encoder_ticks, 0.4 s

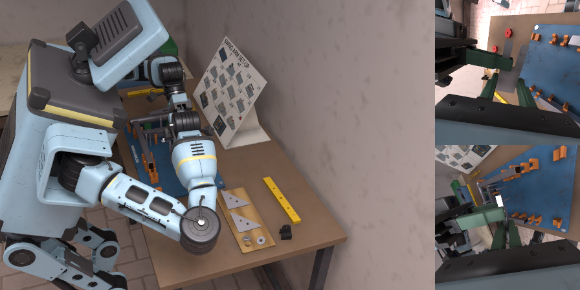R joints 95 45 -58 136 -87 67 86, 354 -38 194, -1 71 -71, 0 -71 -71, 8. L joints 98 32 -63 125 87 -68 -91, 389 -24 191, 0 -71 -71, -1 71 -71, 39. Torso joints 396. Base. Camera 96 -1186 1036, 27 76 -60, 95 -32 2
3132,2555,1388,3590,1057,2815,3031,8,3164,2414,1334,3471,3035,1278,1009,39,396,0,0,2048

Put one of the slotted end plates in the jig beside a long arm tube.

3132,2555,1387,3590,1057,2815,3032,0,3165,2417,1338,3473,3040,1277,1008,54,396,0,0,2048
